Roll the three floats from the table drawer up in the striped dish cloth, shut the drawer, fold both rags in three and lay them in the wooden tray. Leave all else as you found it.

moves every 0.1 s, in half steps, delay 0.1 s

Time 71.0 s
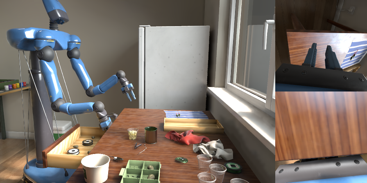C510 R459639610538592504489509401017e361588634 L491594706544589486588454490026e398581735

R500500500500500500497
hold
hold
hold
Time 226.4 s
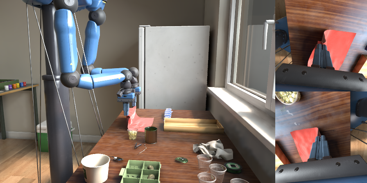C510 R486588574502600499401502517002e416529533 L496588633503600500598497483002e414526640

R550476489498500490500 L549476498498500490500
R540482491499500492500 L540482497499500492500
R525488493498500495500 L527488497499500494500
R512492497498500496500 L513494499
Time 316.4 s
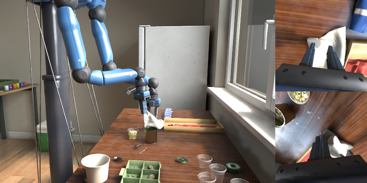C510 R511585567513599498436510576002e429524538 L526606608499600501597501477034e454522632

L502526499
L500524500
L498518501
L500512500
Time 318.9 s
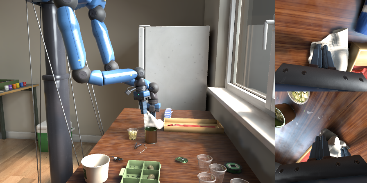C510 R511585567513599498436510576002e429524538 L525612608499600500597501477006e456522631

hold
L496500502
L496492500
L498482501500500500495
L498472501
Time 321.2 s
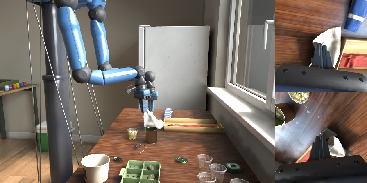C510 R511582569514599498436511576002e429524538 L523593611506600499598494480003e444524635

R497452519500498496500 L491438524499496494500
R498446521499498494500 L492432527499496492500
R498444521498496495500 L493430529499498492500
R501444522498496496500 L495430528498498490500
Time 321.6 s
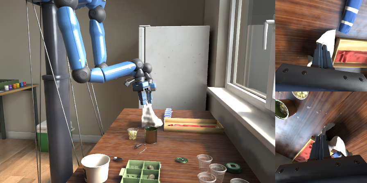C510 R510571573518598497435514575002e429524539 L522579616512599498598488483003e438525637

R503444521499498494500 L498430529498498490500
R505444522499498492500 L498430529500498489500
R507444521497496493500 L498430529500500489500
R507442521496496491500 L500430530499500487500
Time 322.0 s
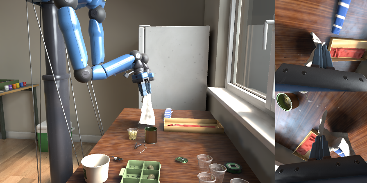C510 R511558578523597496434518573002e431523541 L521563623520598497597480484003e433525639

R506444519497496488500 L503430531498500486500
R506444519497496488500 L502432530498500486500
R505448517497496488500 L503436527498500486500
R505454517498498490500 L504444524498500486500
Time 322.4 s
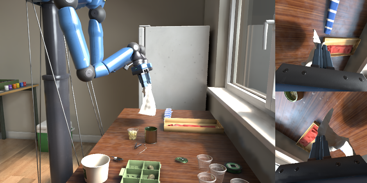C510 R512544582532594495434527570002e434522545 L521546630531595495593468484003e431525639

R505466511499498492500 L502458519498500490500
R503478507499498494500 L501472513499500494500
R502490504 L502486505
hold
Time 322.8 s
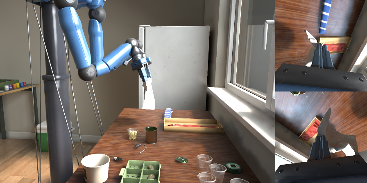C510 R513539584537593494435530570002e434522546 L522539633537593494592463484003e431525639

L500500500
hold
hold
hold
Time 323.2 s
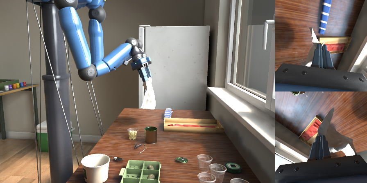C510 R513539584536593494435530570002e435522546 L522539633536593494592463484003e432525639

hold
hold
hold
hold
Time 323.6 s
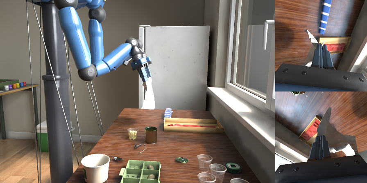C510 R513539584536593494435530570002e435522546 L522539633536593494592463484003e432525639

hold
hold
hold
hold
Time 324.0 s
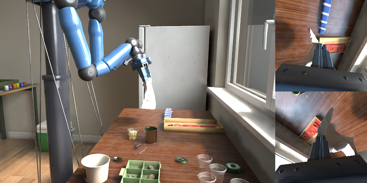C510 R513539584536593494435530570002e435522546 L522539633536593494592463484003e432525639

hold
hold
hold
hold
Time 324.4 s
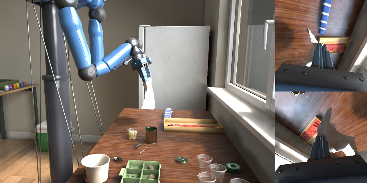C510 R513539584536593494435530570002e435522546 L522539633536593494592463484003e432525639

hold
hold
hold
hold
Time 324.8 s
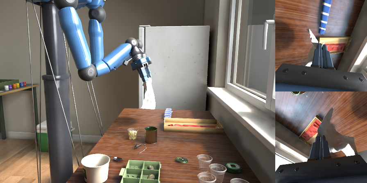C510 R513539584536593494435530570002e435522546 L522539633536593494592463484003e432525639

hold
hold
hold
hold
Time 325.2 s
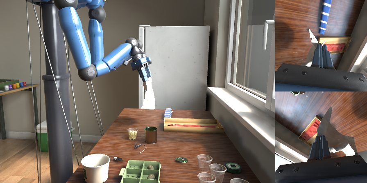C510 R513539584536593494435530570002e435522546 L522539633536593494592463484003e432525639

hold
hold
hold
hold
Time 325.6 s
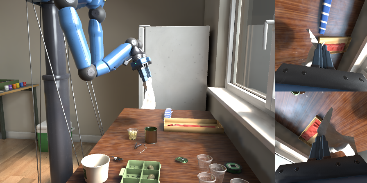C510 R513539584536593494435530570002e435522546 L522539633536593494592463484003e432525639

hold
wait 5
R494502501498498501500 L495502502
R488506503496494502500 L489506505
R480512504497492503500 L484512507
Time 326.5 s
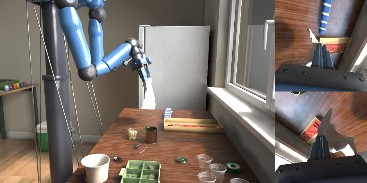C510 R512539584536593494434530569002e434522546 L521539634536593494592463484003e431525639

R474516505498490505500 L478516510499500503500
R467520506496486506500 L468520512500500504500
R463526505494484507500 L464522514501500506500
R459528505495482509500 L461526515501500508500
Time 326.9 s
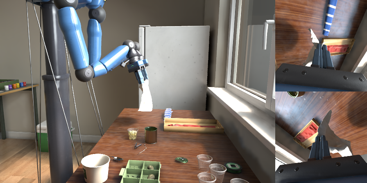C510 R506544586533594494427529561002e431523545 L515544636534594494593465484003e425525638

R457528506496480511500 L459528516501500508500
R455528507496480511500 L459528516502500510500
R456528509496480511500 L458528514503500512500
R453530508497480512500 L454528516504500514500
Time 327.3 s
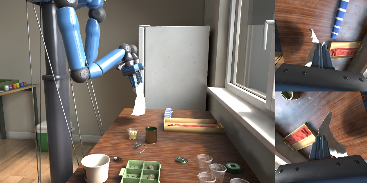C510 R495551587526596496415525547002e425524541 L505551640526596495595473484003e416523637

R449530509498478514500 L451530517503500516500
R448528510498478514500 L447530515503500521500
R449528509498478516500 L447530515504500524500
R459528507499478513500 L458530514504500520500
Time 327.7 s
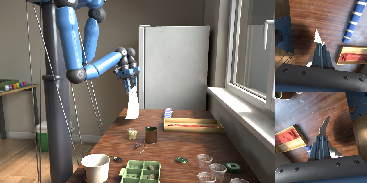C510 R485557589517598497407517534002e422525538 L495556643514599497598486483003e412522636

R476528504500482509500 L475528509502500514500
R503526501498486505500 L502526504
R527524497499488503500 L527524501
R543524494500490500500 L543524498501500497500
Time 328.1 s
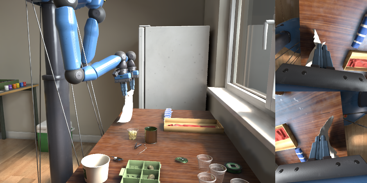C510 R483563590511599498403512521002e420525537 L492563645505600499598495483003e412522636

R550526493500494500500 L551524497
R549526492 L549526496498500496500
R545524493499498498500 L543526494498500496500
R541524493 L541526493500500496500
